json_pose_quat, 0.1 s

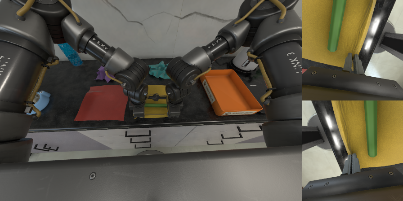R 364 -119 14, 0 0 -100, 100 -2 0, 2. L 370 38 14, 0 -1 -100, -100 0 0, 7. Base. Head -3 56. Camera 120 -4 518, 56 -3 -83, -5 -100 0
{"right": {"position": [0.364, -0.119, 0.014], "rotation": [0.001, -0.713, -0.701, 0.000], "gripper": 0.002}, "left": {"position": [0.370, 0.038, 0.014], "rotation": [0.003, 0.706, -0.708, 0.003], "gripper": 0.007}, "base": [0.000, 0.000, 0.000], "head": [-0.054, 0.979]}

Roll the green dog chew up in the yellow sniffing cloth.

{"right": {"position": [0.365, -0.120, 0.013], "rotation": [0.000, -0.713, -0.701, 0.002], "gripper": 0.000}, "left": {"position": [0.372, 0.039, 0.013], "rotation": [0.002, 0.706, -0.708, -0.003], "gripper": 0.006}}
